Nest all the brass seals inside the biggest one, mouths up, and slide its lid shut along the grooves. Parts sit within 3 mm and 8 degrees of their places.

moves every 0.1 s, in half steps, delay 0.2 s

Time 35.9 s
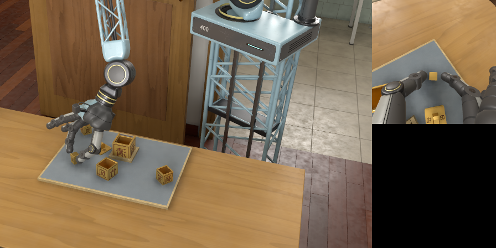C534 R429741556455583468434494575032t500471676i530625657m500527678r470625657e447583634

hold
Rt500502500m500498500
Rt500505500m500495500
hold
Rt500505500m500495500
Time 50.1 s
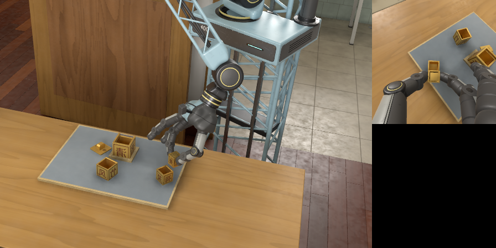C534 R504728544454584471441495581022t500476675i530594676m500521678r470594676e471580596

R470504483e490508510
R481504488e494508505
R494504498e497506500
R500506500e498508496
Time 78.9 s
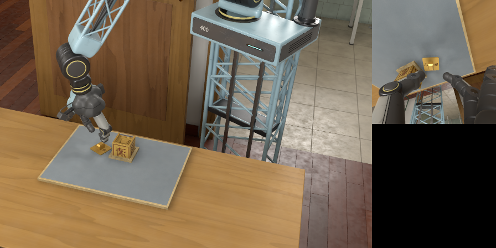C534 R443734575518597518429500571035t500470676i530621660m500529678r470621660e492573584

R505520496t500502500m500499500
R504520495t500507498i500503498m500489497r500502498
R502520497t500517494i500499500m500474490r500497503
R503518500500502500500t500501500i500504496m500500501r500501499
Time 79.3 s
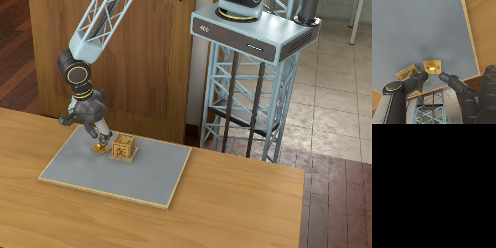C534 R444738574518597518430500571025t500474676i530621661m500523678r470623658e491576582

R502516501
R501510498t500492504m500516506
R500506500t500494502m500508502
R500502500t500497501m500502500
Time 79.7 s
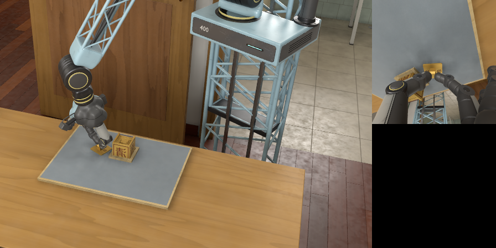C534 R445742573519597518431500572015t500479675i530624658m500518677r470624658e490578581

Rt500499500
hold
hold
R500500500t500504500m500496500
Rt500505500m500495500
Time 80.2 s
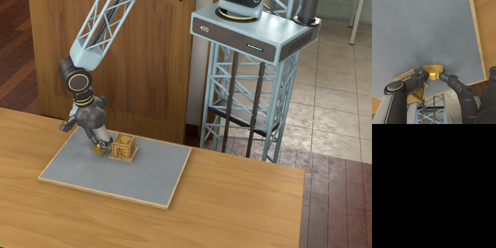C534 R445743573519597518431500572023t500476676i530625657m500522678r470625657e490578581

Rt500505500m500495500
Rt500505500m500495500
Rt500501500m500495500
Rt500499500m500495500
Rt500503499i500500501m500496498
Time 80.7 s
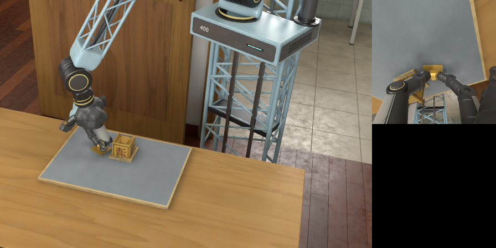C534 R445743573519597518431500572012t500481676i530625657m500516678r470625657e490578581

Rt500509497i500495504m500489495r500495504
Rt500514495i500493506m500483492r500493506
Rt500515494i500490508m500482492r500493506
Ri500493506m500481492r500492506
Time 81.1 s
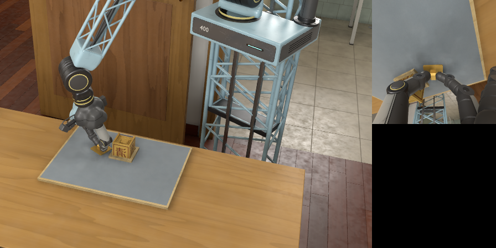C534 R445743573519597518431500572008t500482676i530619662m500514678r470621660e490578581

Ri500495503r500492506
Ri500497502r500492506
Ri500497502r500492505
Ri500494504r500492505
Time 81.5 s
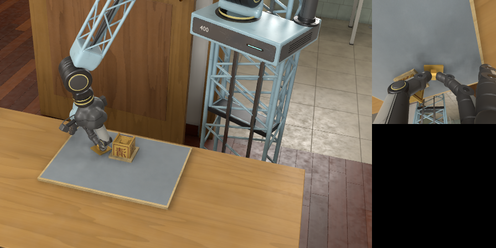C534 R445743573519597518431500572007t500483675i530610669m500514678r470613666e490578581

R500496500i500495503r500492505
R500488500i500498501r500492505
R500476500i500499500m500481491r500493504
R500460500i500498501r500496502
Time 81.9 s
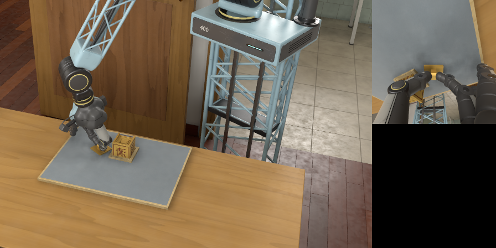C534 R445742573519597518431500572007t500483675i530605672m500514678r470604672e490578581

R502450504
R507448508500496500500t500509497i500496502m500488495r500498500
R512450511500490500500
R518456519501486498500t500498502i500522484m500504503r500526482
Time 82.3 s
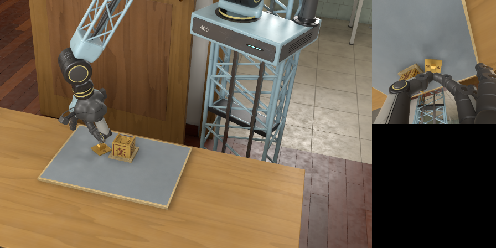C534 R445733574518597518431500572000t500488673i530603673m500506674r470599675e494570584

R523470523501482498500t500500502i500524483m500501503
R527484523500480500500t500501502
R529494522500480500500t500503501m500498501r500509493
R520498513501486498500t500502500m500499500
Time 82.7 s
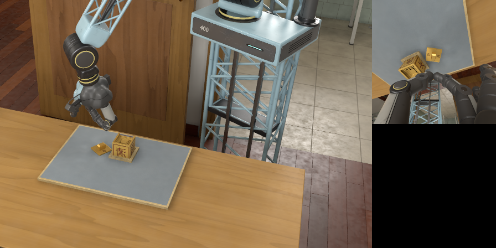C534 R449725578516597520423500563000t500487675i530620661m500509677r470620661e499562588

R508500503t500506497i500499501m500491496r500498502
Rt500506497i500493506m500491496r500492507
R498500499t500503498m500495498
R494502495500504500500t500499499i500496503m500501499r500497503
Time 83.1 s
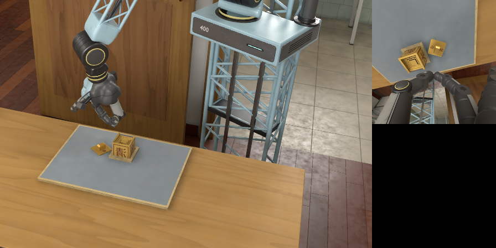C534 R452725580515597521418500557000t500488676i530624658m500508678r470624658e500561588

R486506489500508500500t500492500i500503497m500509500r500503497
R474516481500514500500t500488500i500506494m500514500r500506494
R467528477500520500500i500506495m500512501r500505496
R470542477500522500500r500503497
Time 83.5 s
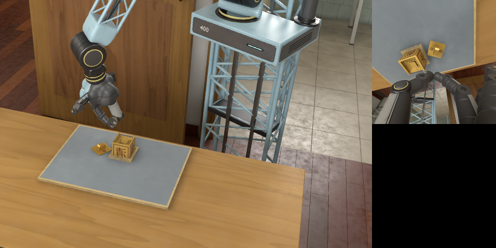C534 R450726578516597521420500560003t500485675i530620661m500511677r470619662e498564587

R478546483499520502500t500497500r500505496
R489536492499516502500r500503497
R496522499499510502500
hold
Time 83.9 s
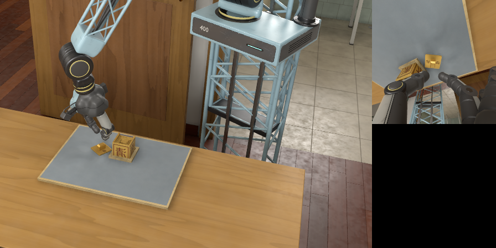C534 R445735574519596518430500572021t500476676i530625657m500521678r470623659e492573583

R500502500r500501499
R500500500500500500500
R502500501
hold
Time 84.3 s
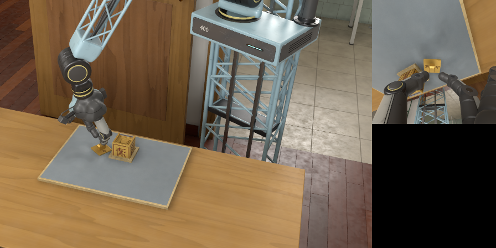C534 R444737574519597518432500574021t500476676i530625657m500521678r470624657e492574583

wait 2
R498502499
R502512497
R504522495
R504528495
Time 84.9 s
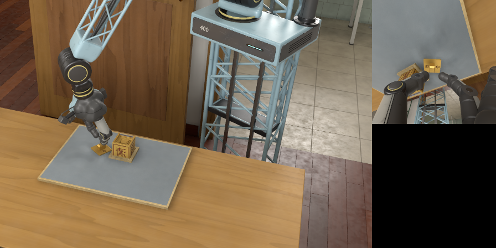C534 R444737574519597518432500574021t500476676i530625657m500521678r470625657e492575583

R501528498
R500518500
hold
hold
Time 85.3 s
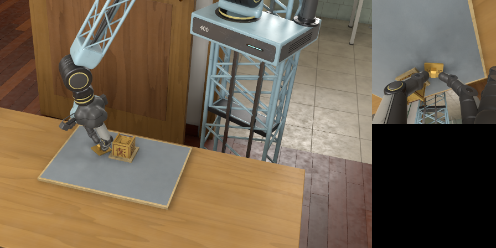C534 R445743573519597518432500574021t500476676i530625657m500521678r470625657e490579581

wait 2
Rt500503500m500496500
Rt500504500m500495500
Rt500504500m500495500
Rt500504500m500495500
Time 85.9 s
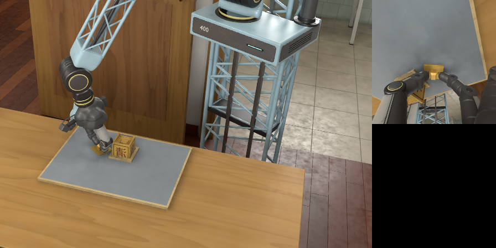C534 R445743573519597518432500574019t500477676i530625657m500520678r470625657e490578581

Rt500504500m500495500
Rt500499500m500495500
Rt500502499m500496498
Rt500507497i500496503m500489495r500495504
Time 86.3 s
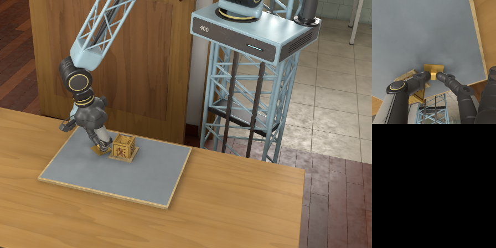C534 R445743573519597518432500574011t500480676i530625657m500514679r470625657e490578581

Rt500513495i500493506m500482491r500493506
Rt500514495i500493506m500481491r500493506
Ri500492506r500492506
Ri500492506r500492506
Ri500492506r500492506
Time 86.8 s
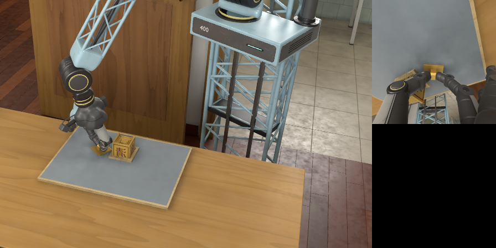C534 R445743573519597518432500574008t500482675i530617663m500513678r470617663e490579581

Ri500492505r500492505
Ri500492505r500492505
Ri500492505r500492505
R499496502i500492505r500492505
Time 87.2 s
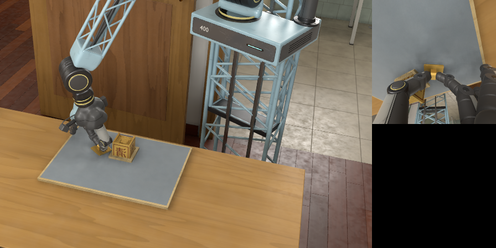C534 R445743573519597518432500574008t500482675i530609669m500513678r470609669e490579581

R499494502i500493504r500492504
R499490502i500496502
R500486500
R500484500i500499500r500496501
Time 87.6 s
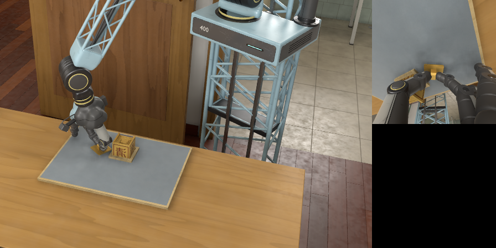C534 R445742573519597518432500574008t500482675i530600675m500513678r470599675e490578581

R499484502
R498486503i500498501r500498501
R499490502i500497501
hold
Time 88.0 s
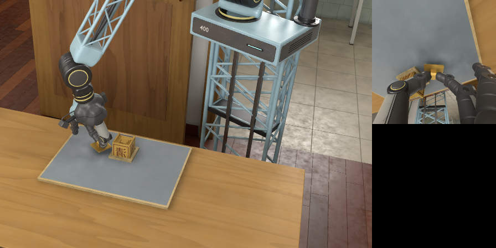C534 R445739573519597518432500574008t500482675i530598675m500513678r470594676e491575582

hold
hold
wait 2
R502490501
R502480501
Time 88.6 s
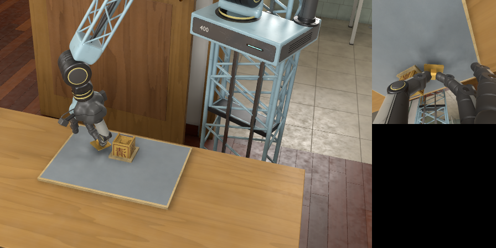C534 R444738574519597518432500574008t500482675i530595676m500513678r470595676e491575582

R505466506500496500500
R509454512500492500500
R517452518500486500500
R523456523500480500500
